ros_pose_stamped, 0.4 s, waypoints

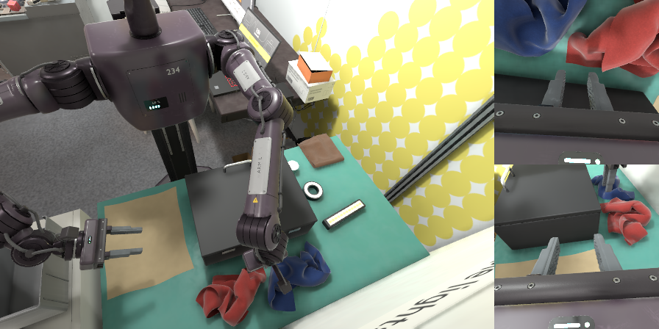R 446 -205 192, 19 89 -42, 98 -21 0, 46. L 620 87 88, -5 1 -100, -8 -100 0, 30. Base. Camera 743 -65 848, -50 30 -82, 44 90 6
right_pose: {position: {x: 0.4465, y: -0.2051, z: 0.1919}, orientation: {x: -0.655, y: -0.532, z: -0.417, w: 0.338}}
right_gripper: {position: 0.0460}
left_pose: {position: {x: 0.6205, y: 0.0867, z: 0.0881}, orientation: {x: -0.999, y: 0.041, z: 0.025, w: 0.002}}
left_gripper: {position: 0.0297}
base: {forward: 0.0000, left: 0.0000, turn_left: 0.000}

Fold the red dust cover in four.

right_pose: {position: {x: 0.4463, y: -0.2052, z: 0.1919}, orientation: {x: -0.655, y: -0.532, z: -0.417, w: 0.338}}
left_pose: {position: {x: 0.6200, y: 0.0846, z: 0.0143}, orientation: {x: -0.999, y: 0.042, z: 0.020, w: -0.001}}
base: {forward: -0.0001, left: 0.0002, turn_left: 0.000}
